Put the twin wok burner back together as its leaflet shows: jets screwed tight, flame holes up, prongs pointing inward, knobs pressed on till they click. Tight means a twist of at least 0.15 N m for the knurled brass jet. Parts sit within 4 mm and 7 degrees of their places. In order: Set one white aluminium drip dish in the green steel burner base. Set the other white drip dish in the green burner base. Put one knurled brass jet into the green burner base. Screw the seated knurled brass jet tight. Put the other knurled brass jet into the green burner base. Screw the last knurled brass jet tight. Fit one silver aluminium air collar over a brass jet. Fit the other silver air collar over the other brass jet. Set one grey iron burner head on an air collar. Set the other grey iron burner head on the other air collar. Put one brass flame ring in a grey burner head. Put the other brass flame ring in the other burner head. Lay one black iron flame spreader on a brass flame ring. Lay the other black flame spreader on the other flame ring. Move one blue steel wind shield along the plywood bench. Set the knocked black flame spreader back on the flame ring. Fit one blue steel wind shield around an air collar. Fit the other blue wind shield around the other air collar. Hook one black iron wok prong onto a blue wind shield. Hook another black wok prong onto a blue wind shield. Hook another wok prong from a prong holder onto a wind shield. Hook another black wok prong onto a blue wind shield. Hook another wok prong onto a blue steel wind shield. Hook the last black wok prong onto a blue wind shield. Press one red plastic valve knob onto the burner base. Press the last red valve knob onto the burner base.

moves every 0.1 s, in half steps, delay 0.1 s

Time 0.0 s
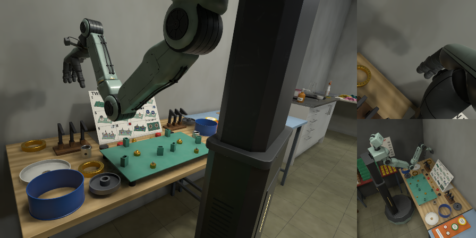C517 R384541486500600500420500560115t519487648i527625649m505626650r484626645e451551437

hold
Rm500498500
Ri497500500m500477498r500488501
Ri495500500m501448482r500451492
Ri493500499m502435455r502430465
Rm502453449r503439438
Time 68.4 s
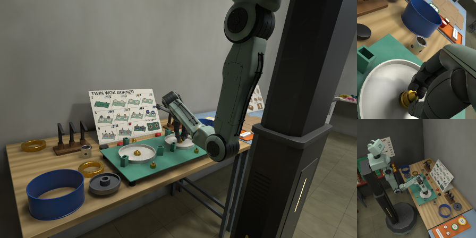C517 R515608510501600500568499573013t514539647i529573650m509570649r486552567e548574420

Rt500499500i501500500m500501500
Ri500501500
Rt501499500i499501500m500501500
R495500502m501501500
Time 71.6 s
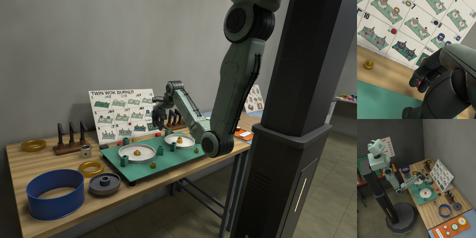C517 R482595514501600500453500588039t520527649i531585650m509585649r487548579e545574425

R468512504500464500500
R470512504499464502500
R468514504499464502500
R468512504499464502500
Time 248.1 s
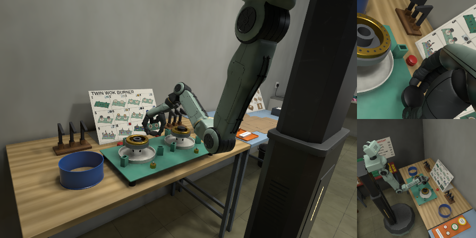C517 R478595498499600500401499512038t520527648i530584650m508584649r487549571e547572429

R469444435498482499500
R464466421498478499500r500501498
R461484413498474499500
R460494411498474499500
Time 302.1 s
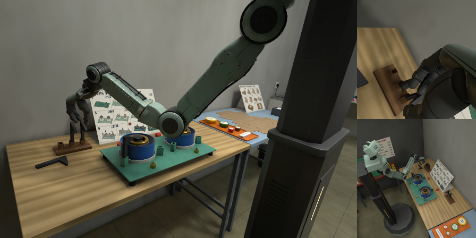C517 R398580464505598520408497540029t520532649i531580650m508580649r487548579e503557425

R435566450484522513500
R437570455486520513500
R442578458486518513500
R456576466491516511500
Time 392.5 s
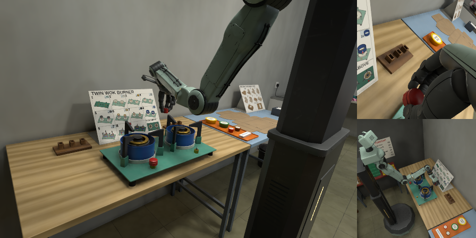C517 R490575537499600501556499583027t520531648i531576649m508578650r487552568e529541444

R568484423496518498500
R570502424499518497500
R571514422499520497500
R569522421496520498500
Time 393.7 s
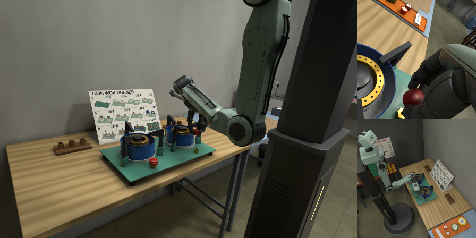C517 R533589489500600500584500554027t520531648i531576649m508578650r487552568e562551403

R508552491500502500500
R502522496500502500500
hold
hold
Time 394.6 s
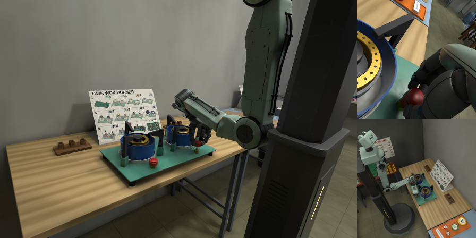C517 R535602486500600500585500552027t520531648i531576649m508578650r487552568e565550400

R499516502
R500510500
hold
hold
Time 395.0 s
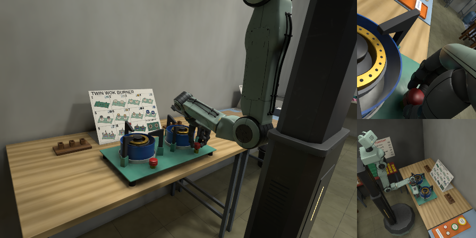C517 R535604487500600500586500552026t520531648i531575649m508578649r487552568e565550400

R500490500
R501476498
R500480500
R500492500
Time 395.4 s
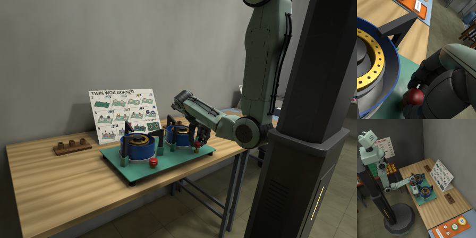C517 R535602487500600500585500552026t520531648i531575649m508578650r487552568e565550400

hold
hold
R500508500
R501518498
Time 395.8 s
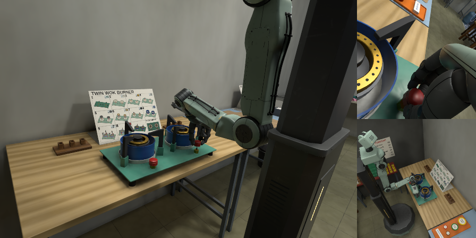C517 R535601487500600500585500552026t520531648i531575649m508578650r487552568e565550400

R501520498
R500516500
R500508500
R500506500
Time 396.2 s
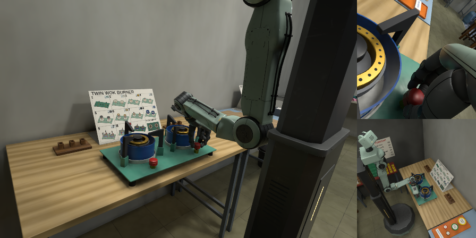C517 R535604487500600500585500552026t520531648i531575649m508578649r487552568e565550400

hold
hold
R498506499
R499506497
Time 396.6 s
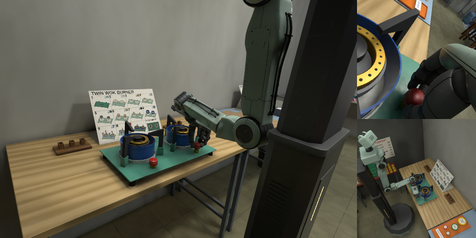C517 R535604487500600500586500552026t520531648i531575649m508578649r487552568e565550400

R499506497
hold
hold
R500506500
R501506503
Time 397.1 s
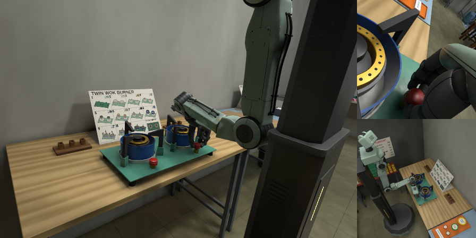C517 R535604487500600500586500552026t520531648i531575649m508578649r487552568e565550400

R501506503
hold
hold
hold
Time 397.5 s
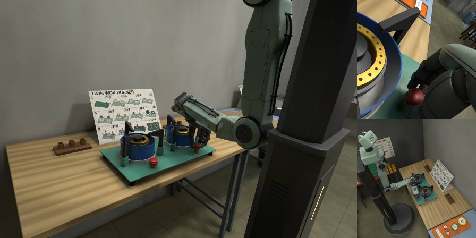C517 R535605487500600500585500552026t519531648i531575649m508578650r487552568e565550400

R500506500t503529491i497488497m499484494
R499512502t505540484i497483494m499479491
R499516502t505541483i497482493
R500516500t505543483i497480493m499477490
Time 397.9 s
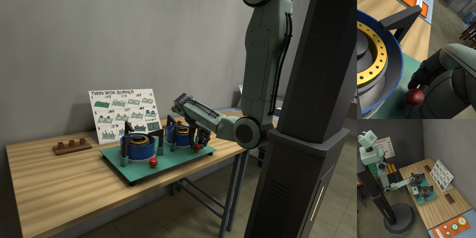C517 R535606487500600500585500552026t519532648i531575650m508578650r487552568e565550400

R500520500
R500524500
R500524500
hold
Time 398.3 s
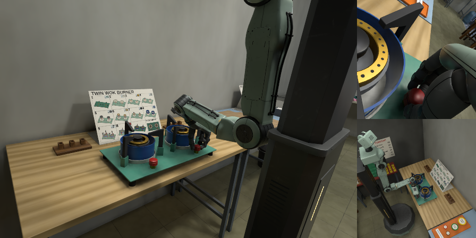C517 R535607487500600501586500552025t519532648i531574649m508578649r487552568e565550400

hold
R500512500
R500504500
R500498500
R500492500
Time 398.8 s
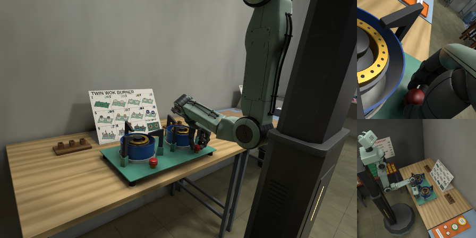C517 R535607487500600500585500552025t519532649i531574649m508578649r487552568e565550400

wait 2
Rt503533488i498485494m499483493
Rt501512497i499495498m500494498
Rt500499500i500501500m501500500
Rm500501500
Ri500501500
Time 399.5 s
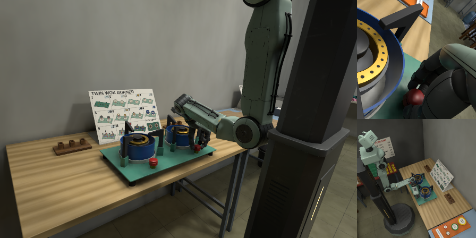C517 R535607487500600500585500552029t519529649i531576650m508579650r487552568e565550400

Rt500500499m500501500
Rt500498500i500503500m500502500
Rt500495500i499508500m500506500r500498503
Rt500493500i500511500m500510499r500497507
Rt500493500i500511500m500510500r500497508
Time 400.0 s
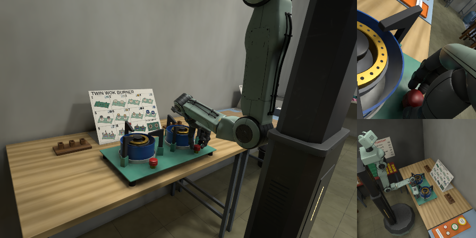C517 R535606487500600500585500552035t519527649i531580650m508582650r487552568e565550400

Rt500496500m500505500r500498508
Rt500499500i500503500
R500496500r500500503
R500476500r500500502
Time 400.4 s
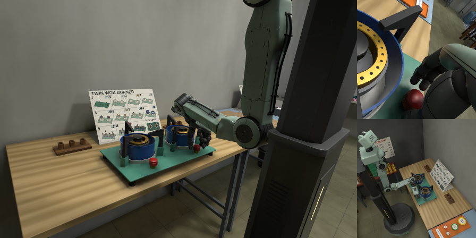C517 R535606487500600500585500552051t519521649i531591650m508591650r487548578e565550400

R500452500
R500430500
R500416500
R500424500
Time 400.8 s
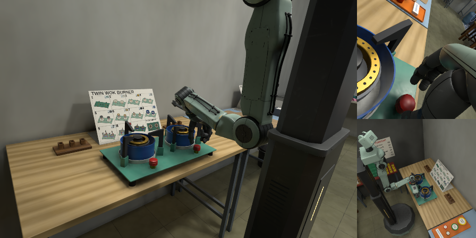C517 R535596487500600500585500552050t519521649i531591650m508591650r487548580e564550400

R499444502
R499472502
R500492500
hold
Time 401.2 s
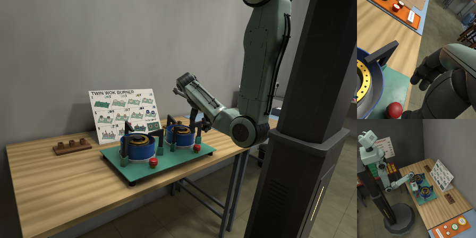C517 R535584487500600500585500552050t519521649i531591650m508591650r487548580e563551403

hold
hold
hold
hold
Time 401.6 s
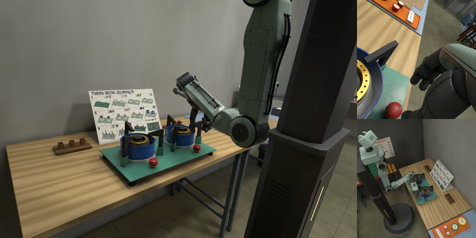C517 R535583487500600500585500552050t519521649i531591650m508591650r487548580e562551403

hold
hold
hold
hold
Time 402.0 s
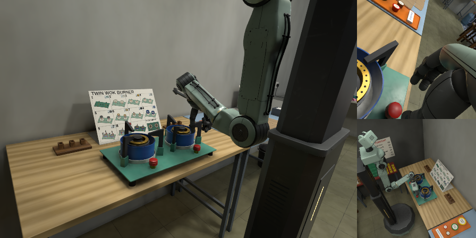C517 R535584487500600500585500552050t519521649i531591650m508591650r487548580e562551403

done
